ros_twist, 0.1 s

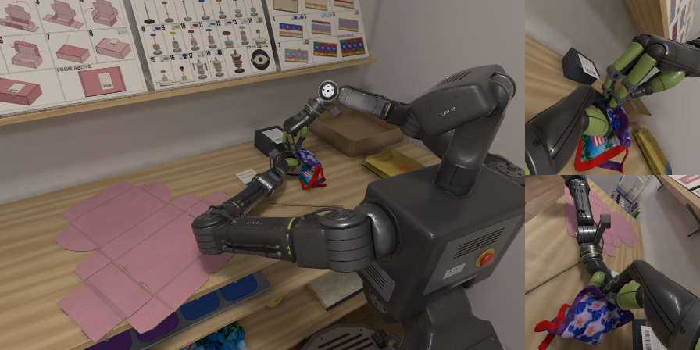R 557 37 896, 1 1 -100, 11 99 1, 0, tips 15 41 125, 24 48 125, 6 51 127, -10 43 56, -22 42 51. L 552 -10 854, -4 -100 -8, -100 5 0, 0, tips 15 -41 124, 24 -51 125, 6 -50 124, -10 -43 56, -22 -42 51. Base. Camera -291 546 1466, 75 -34 -57, -40 -91 2

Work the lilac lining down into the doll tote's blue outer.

right_twist: {linear: {x: 0.002, y: 0.031, z: -0.022}, angular: {x: 0.00, y: 0.00, z: 0.00}}
right_gripper: {position: 0.000}
right_thumb: {thumb_x: 0.000, thumb_y: 0.000, thumb_z: 0.000}
right_index: {index_x: 0.000, index_y: 0.000, index_z: 0.000}
right_middle: {middle_x: 0.000, middle_y: 0.000, middle_z: 0.000}
right_ring: {ring_x: 0.000, ring_y: 0.000, ring_z: 0.000}
right_little: {little_x: 0.000, little_y: 0.000, little_z: 0.000}
left_twist: {linear: {x: -0.001, y: 0.029, z: -0.029}, angular: {x: 0.08, y: 0.01, z: 0.04}}
left_gripper: {position: 0.000}
left_thumb: {thumb_x: 0.000, thumb_y: 0.000, thumb_z: 0.000}
left_index: {index_x: 0.000, index_y: 0.000, index_z: 0.000}
left_middle: {middle_x: 0.000, middle_y: 0.000, middle_z: 0.000}
left_ring: {ring_x: 0.000, ring_y: 0.000, ring_z: 0.000}
left_little: {little_x: 0.000, little_y: 0.000, little_z: 0.000}
cmd_vel: {linear: {x: 0.000, y: 0.000}, angular: {z: 0.00}}
